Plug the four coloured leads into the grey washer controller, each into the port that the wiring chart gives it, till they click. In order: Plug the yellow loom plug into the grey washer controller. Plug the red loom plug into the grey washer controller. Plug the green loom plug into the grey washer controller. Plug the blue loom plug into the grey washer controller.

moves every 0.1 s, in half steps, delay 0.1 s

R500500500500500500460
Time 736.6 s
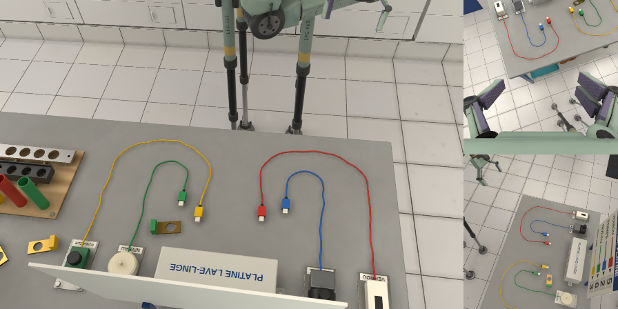C554 R567656456476583450412503547120e604678535

R492504495500500500460
R479508486500498500460
R462516471498498500460e500488494
R445524460498496500460e500484498
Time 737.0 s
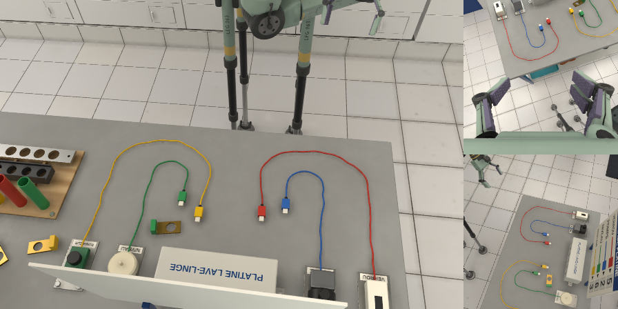C554 R564657454477583449411503546102e604677534

R430532451498494502460e496468496
R418536444496494502460e497464484
R413538440496492502460e502466472
R413538438494492502464e501464458
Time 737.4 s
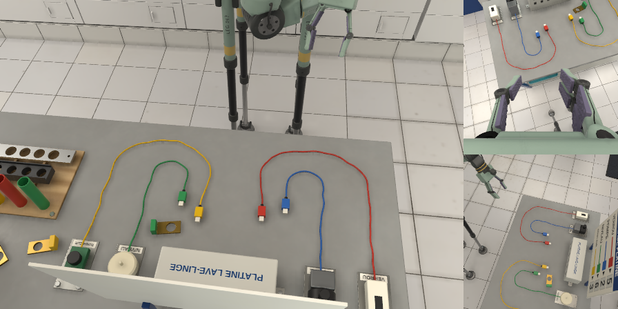C554 R549664443478582447410503542065e604671533

R411538436494490504500e498456452
R411538436494490504500
R413538438494490504500e495454428
R413538438494490502500e490452419
